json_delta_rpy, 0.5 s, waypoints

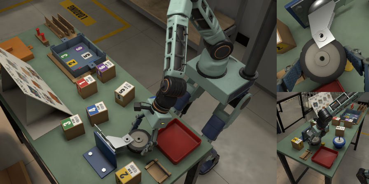R 565 115 67, 41 -11 -91, -25 -97 0, 99. Base. Camera 943 583 1025, -41 -52 -75, -79 61 1

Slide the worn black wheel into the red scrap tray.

{"arm": {"position": {"x": -136.5, "y": 68.0, "z": 10.0}, "rotation": {"roll": 0.2, "pitch": 0.0, "yaw": 17.3}, "grip": 0.61}, "base": {"forward": -0.1, "left": 0.1, "turn_left": 0.0}}
